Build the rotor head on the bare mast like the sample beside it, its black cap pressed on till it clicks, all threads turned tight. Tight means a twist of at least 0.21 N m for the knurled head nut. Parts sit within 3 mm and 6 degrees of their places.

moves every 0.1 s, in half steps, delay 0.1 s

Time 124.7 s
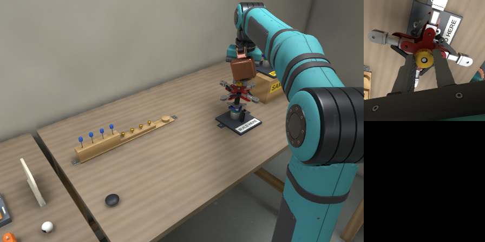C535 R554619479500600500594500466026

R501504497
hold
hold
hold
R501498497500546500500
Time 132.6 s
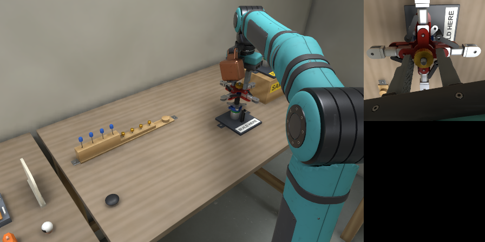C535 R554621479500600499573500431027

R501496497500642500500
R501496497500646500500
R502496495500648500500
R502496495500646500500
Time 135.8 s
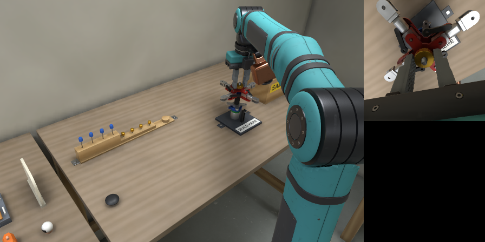C535 R554621479501600500594499535036

R499498498500358500500
R499498498500356500500
R499498498500354500500
R499498498500354500500
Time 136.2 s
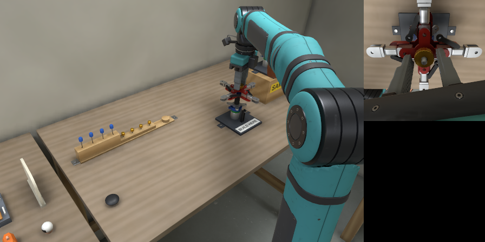C535 R554621479500600500542500591035

R500498496500354500500
R500496496502354499500
R500496496502354499500
R499496498502356499500
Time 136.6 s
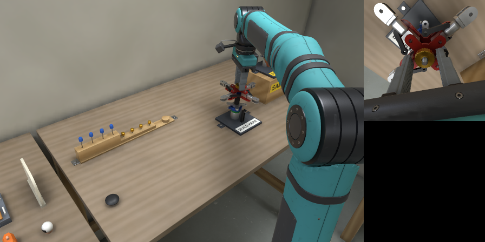C535 R554621479500600500463500593035

R499498498500356500500
R499498498500356500500
R500498496501354502500
R500496496501354502500
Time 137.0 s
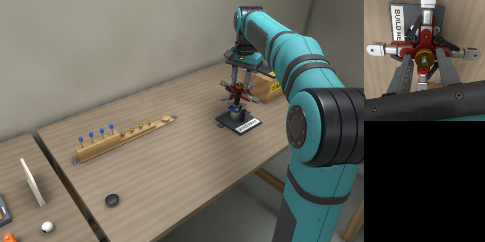C535 R554621479500600500407500537035

R500496496501354502500
R499496498500356500500
R499498498500356500500
R501498497500356500500
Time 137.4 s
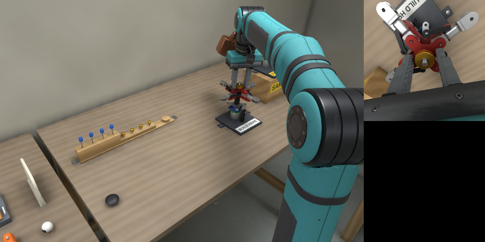C535 R554621479500600500409500458035

R501498497500354500500
R501496497500354500500
R499496498500354500500
R499496498500356500500
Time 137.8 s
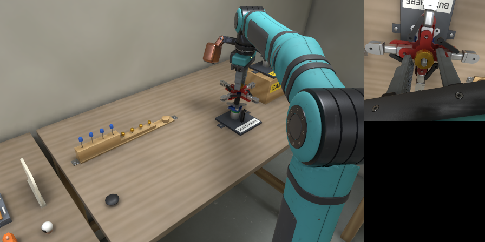C535 R554621479500600500468500405035

R501498497500356500500
R501498497500356500500
R500498496500354500500
R498496496500382500500
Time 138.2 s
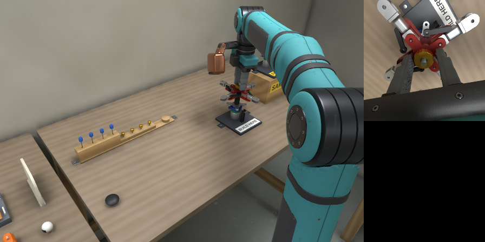C535 R554621479500600500547500412035

R498496496500426500500
hold
R501498497
hold
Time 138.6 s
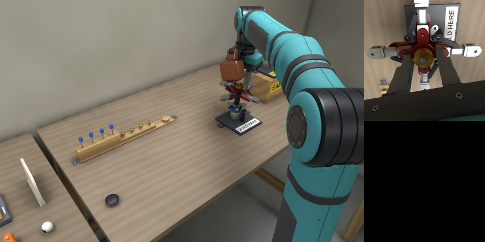C535 R554621479500600500579500439035

hold
R499498498499546498465
R499498498500590500500
R499498498500628500500
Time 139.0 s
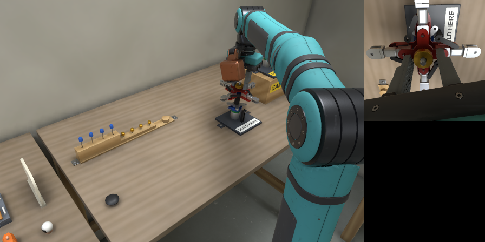C535 R554621479500600500573500431027

R503498497500642500500
R503498497500646500500
R502498495500648500500
R502498495500648500500
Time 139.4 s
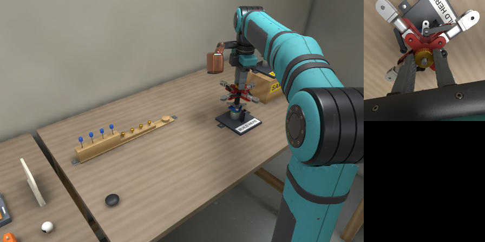C535 R554621479500600500504500400027

R502498495500646500500
R502498495500646500500
R502498495500646500500
R502496495500646500500
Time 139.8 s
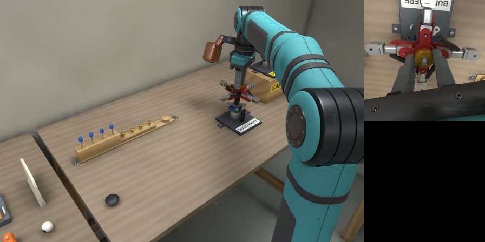C535 R554621479499600500430500428027

R502496495500646500500
R502496495500646500500
R502496495500648500500
R502496495500648500500
